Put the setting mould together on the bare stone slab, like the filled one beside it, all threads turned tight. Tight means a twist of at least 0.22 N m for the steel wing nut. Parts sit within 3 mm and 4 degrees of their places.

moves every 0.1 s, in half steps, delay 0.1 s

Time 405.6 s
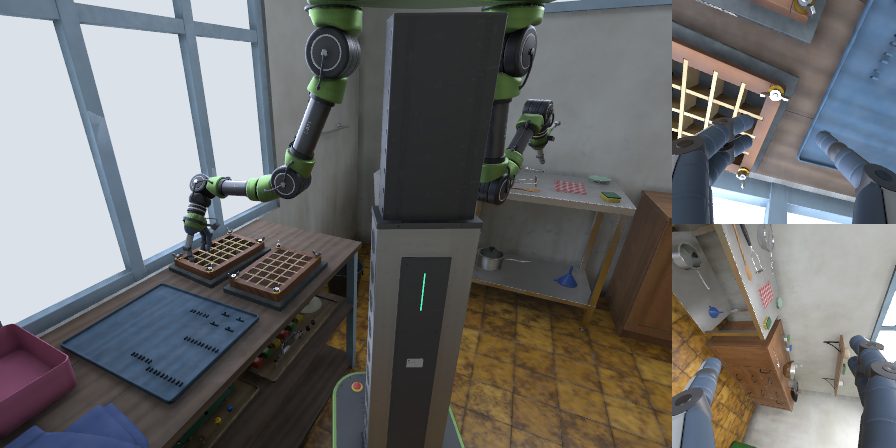C523 R704560588571528565520404519126t500425646i512574647m488574647e618580508 L372638522489599504474501403068t500543646i512458647m488458647e464574509

L477418489
L491444496500502504500
hold
hold
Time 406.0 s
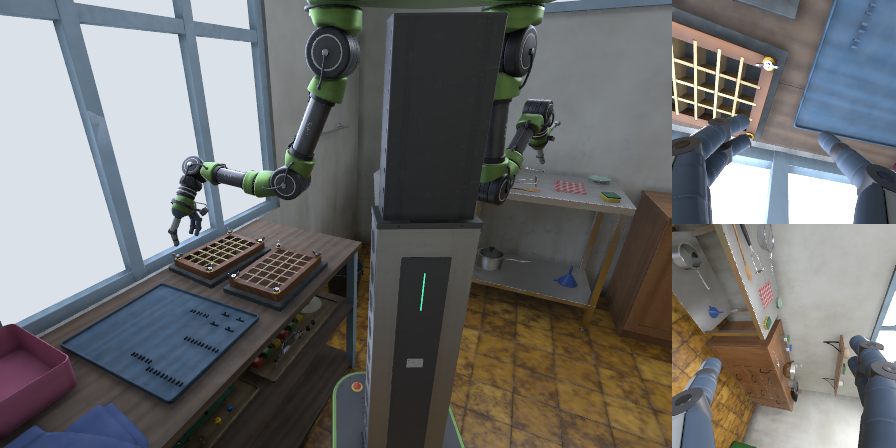C523 R705560588571528565520404519126t500425646i512574647m488574647e618580508 L367625520484599505470500405070t500544646i512457647m488458647e464574509

L501496498
hold
hold
hold
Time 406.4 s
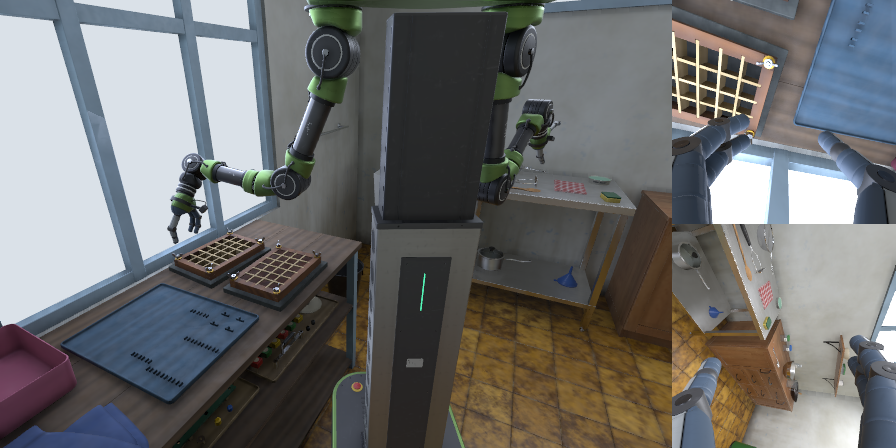C523 R704560588571528565520404519126t500425646i512574647m488574647e618580508 L367624520484599505470500405070t500544646i512457647m488458647e464574509

hold
hold
hold
hold
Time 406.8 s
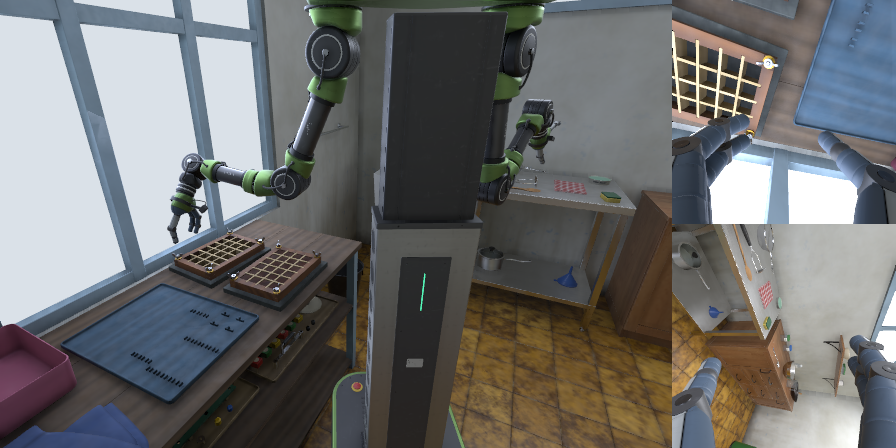C523 R704560588571528565520404519126t500425646i512574647m488574647e618580508 L367624520484599505470500405070t500544646i512457647m488458647e464574509

hold
hold
hold
hold
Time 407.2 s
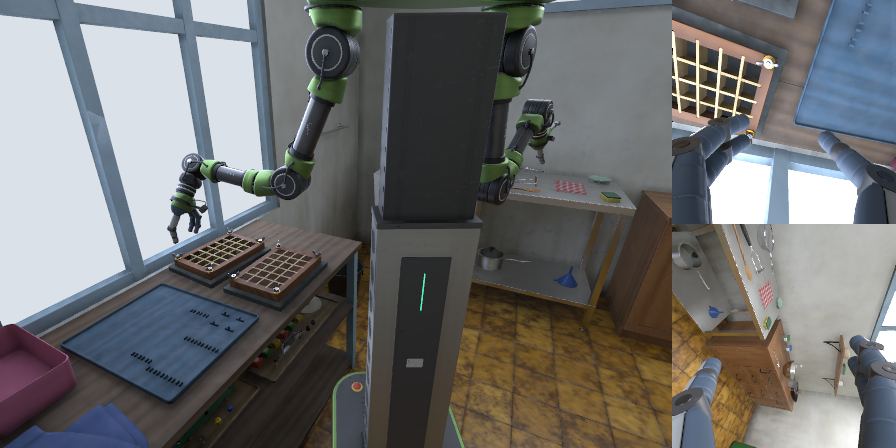C523 R704560588571528565520404519126t500425646i512574647m488574647e618580508 L367624520484599505470500405070t500544646i512457647m488458647e464574509

done
